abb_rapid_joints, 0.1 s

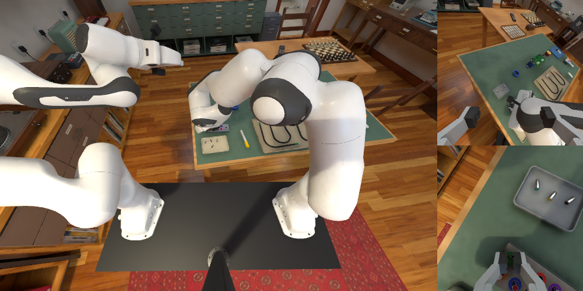R joints 54 34 0 110 128 -11 66, 488 51 31, 41 30 -86, 59 -81 0, 8. L joints 74 -51 -59 151 -58 13 -143, 510 184 383, 61 -58 -55, -49 -81 32, 80. Camera -94 -1 701, 54 -1 -84, -1 -100 0
T_ROB_R: MoveAbsJ [53.5,34.0,-0.1,109.8,128.5,-11.2,66.2], vmax, fine, tool0;
T_ROB_R: g_MoveTo 8.0;
T_ROB_L: MoveAbsJ [73.6,-51.4,-58.6,150.7,-58.4,13.5,-142.9], vmax, fine, tool0;
T_ROB_L: g_MoveTo 80.0;

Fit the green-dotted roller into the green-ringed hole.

T_ROB_R: g_MoveTo 20.8;
